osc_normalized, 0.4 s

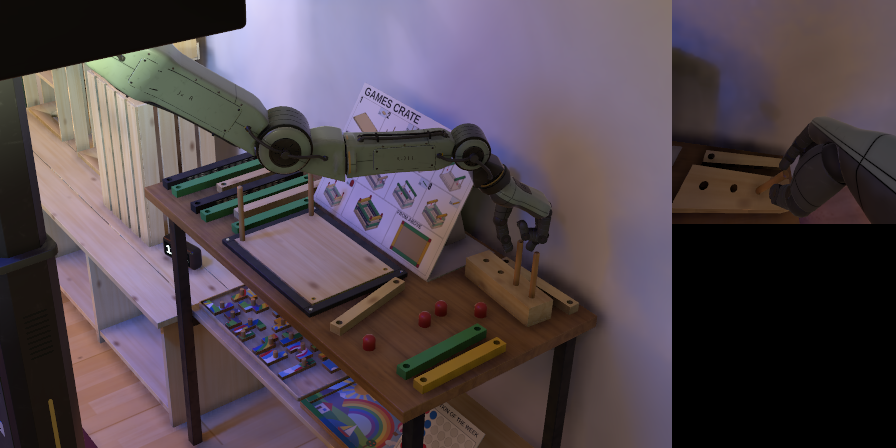R 771 -388 142, -1 0 -100, 86 -51 -1, 13, tips 20 34 148, 21 78 150, 8 53 89, -13 49 80. Base. Camera -605 -1615 1289, 51 68 -52, 80 -60 0

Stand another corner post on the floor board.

[0.000, 0.000, 0.000, 0.000, 0.000, 0.000, 0.92, -0.003, 0.028, 0.000, 0.001, -0.035, 0.000, 0.000, 0.000, 0.000, 0.000, 0.000, 0.000, 0.000, 0.000, 0.000]
